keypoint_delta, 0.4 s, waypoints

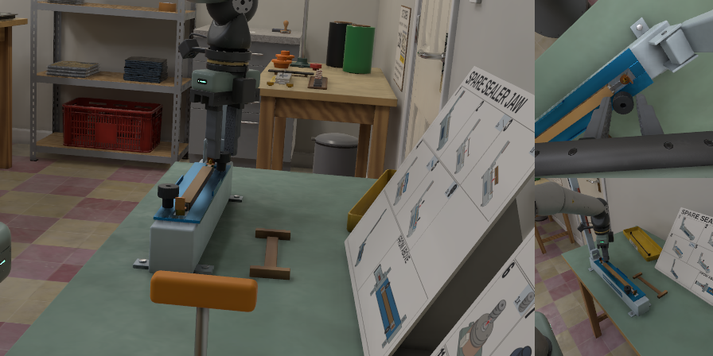R -51 259 1254, -1 100 0, 60 0 80, 31. Base. Camera 360, 2 23 97, 100 -7 0

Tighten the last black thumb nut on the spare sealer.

R500500500522500522478500477 B500500500
